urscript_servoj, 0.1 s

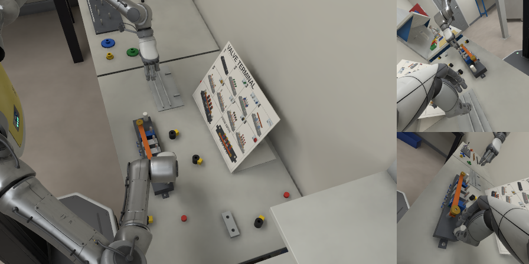R joints 44 58 -76 120 55 -41 -1, 505 -149 79, 3 -6 -100, 26 96 -6, 10, tips 16 34 134, 26 57 135, 6 63 135, -11 46 60. L joints 63 71 -83 101 121 -45 -67, 566 300 144, 0 0 -100, 0 100 0, 36, tips 14 -25 134, 26 -77 135, 7 -77 135, -11 -43 71. Torso joints 840. Base. Camera 380 -796 1221, 21 56 -80, 95 -32 2
servoj([0.7615, 1.0146, -1.3186, 2.0910, 0.9561, -0.7125, -0.0260]) # right
rq_move(231) # right
set_thumb([0.016, 0.034, 0.134]) # right
set_index([0.026, 0.057, 0.135]) # right
set_middle([0.006, 0.063, 0.135]) # right
set_ring([-0.011, 0.046, 0.060]) # right
servoj([1.1061, 1.2451, -1.4482, 1.7712, 2.1117, -0.7826, -1.1775]) # left
rq_move(167) # left
set_thumb([0.014, -0.025, 0.134]) # left
set_index([0.026, -0.077, 0.135]) # left
set_middle([0.007, -0.077, 0.135]) # left
set_ring([-0.011, -0.043, 0.071]) # left
set_torso([0.840])
set_base([0.000, 0.000, 0.0000])

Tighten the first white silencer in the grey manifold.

servoj([0.7670, 1.0156, -1.3198, 2.0800, 0.9925, -0.6951, -0.0465]) # right
rq_move(255) # right
set_thumb([0.012, 0.044, 0.131]) # right
set_index([0.025, 0.054, 0.134]) # right
set_middle([0.006, 0.057, 0.133]) # right
set_thumb([0.015, -0.025, 0.134]) # left
set_ring([-0.011, -0.043, 0.072]) # left
set_base([0.000, 0.000, -0.0001])
